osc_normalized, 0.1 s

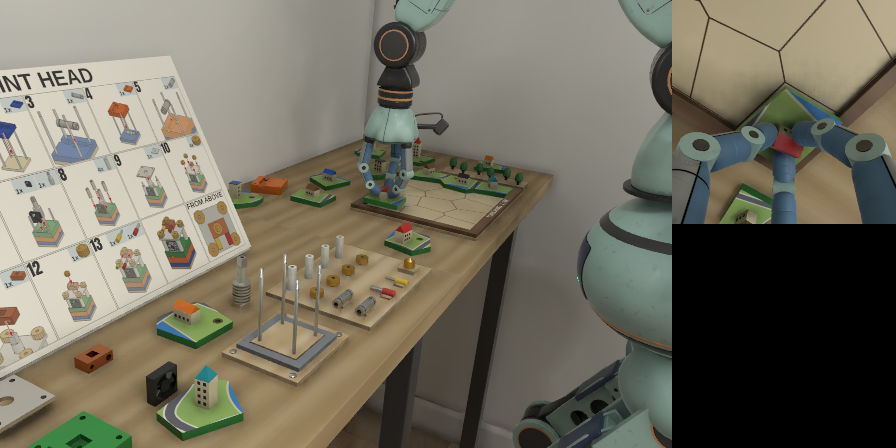R 409 44 40, 0 0 -100, -16 99 0, 14, tips 0 -14 146, 13 8 146, -13 8 146. Base. Camera -28 1026 380, 45 -82 -36, -86 -50 7

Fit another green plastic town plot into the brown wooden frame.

[0.003, 0.004, -0.015, 0.000, 0.000, 0.000, 1.00, 0.000, 0.000, 0.000, 0.000, 0.000, 0.000, 0.000, 0.000, 0.000, 0.000, 0.000, 0.000]
